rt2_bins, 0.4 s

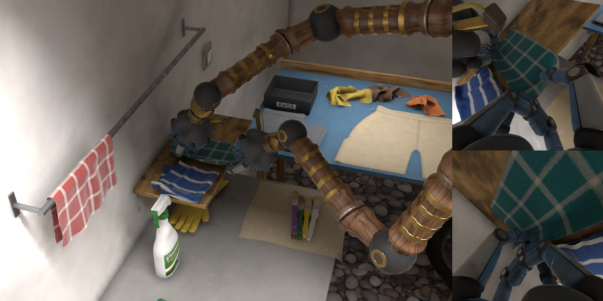R 898 -134 1136, 41 -17 -89, 7 99 -16, 0, tips 0 -15 178, -26 0 110, 0 5 175, 17 0 141. L 716 -137 1136, 68 -28 -68, -20 -96 19, 55, tips 0 47 176, -27 0 110, 0 -27 179, 14 0 140. Base. Camera 279 1205 2206, 27 -76 -59, -95 -32 -1

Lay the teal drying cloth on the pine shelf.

0 128 128 128 128 128 128 239 128 116 129 128 128 128 128 128 128 128 128 128 128 128 128 128 128 128 184 128 128 128 128 128 128 128 128 128 128 128 128 128 128 128
